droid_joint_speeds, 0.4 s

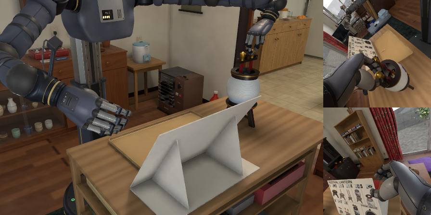R joints 37 52 -21 66 -70 52 -171, 655 -381 326, 18 86 -48, 98 -20 1, 34, tips 15 23 125, 21 71 125, 4 71 125, -12 72 122, -28 74 109. L joints 86 52 -86 50 124 -95 -98, 569 403 325, 0 0 -100, 13 99 0, 17, tips 15 -32 125, 24 -64 126, 6 -64 125, -11 -42 56, -22 -42 51. Torso joints 837. Base. Camera 1157 -756 618, -64 65 -41, 71 70 1

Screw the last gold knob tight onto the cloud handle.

[-0.01, 0.01, 0.00, 0.02, 0.00, -0.01, 0.02, 0.64, 0.000, 0.000, 0.000, 0.000, 0.000, 0.000, 0.000, 0.000, 0.000, 0.000, 0.000, 0.000, 0.000, 0.000, 0.000, 0.06, 0.49, -0.11, 0.78, -0.03, 0.90, 1.20, 0.71, 0.000, 0.028, 0.001, 0.001, -0.019, 0.001, 0.000, -0.020, 0.001, 0.001, 0.001, 0.003, 0.000, 0.000, 0.000, -0.001, 0.000, 0.000, 0.000]
